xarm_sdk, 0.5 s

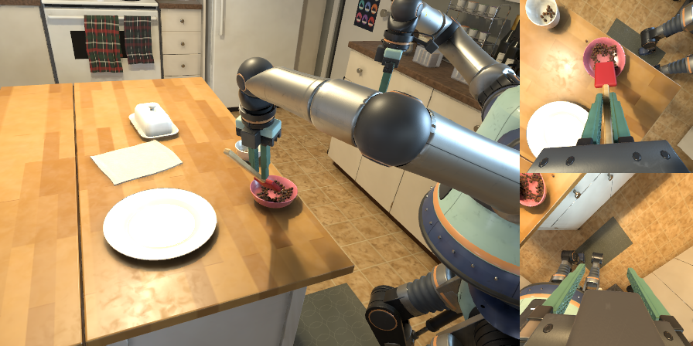R 332 -211 1083, 0 0 -100, 0 -100 0, 80. L 526 148 992, -4 -22 -97, -99 11 1, 13. Camera 309 795 1427, 27 -80 -54, -92 -37 9
right.set_servo_cartesian([332.4, -210.7, 1082.5, -179.9, 0.0, -0.1])
right.set_gripper_position(850)
left.set_servo_cartesian([525.9, 147.7, 992.2, 179.3, -13.2, -96.1])
left.set_gripper_position(136)

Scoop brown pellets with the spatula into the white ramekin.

right.set_servo_cartesian([332.4, -210.6, 1082.5, -179.9, -0.1, -0.1])
left.set_servo_cartesian([525.1, 146.5, 981.7, 179.6, -11.9, -96.1])
left.set_gripper_position(0)
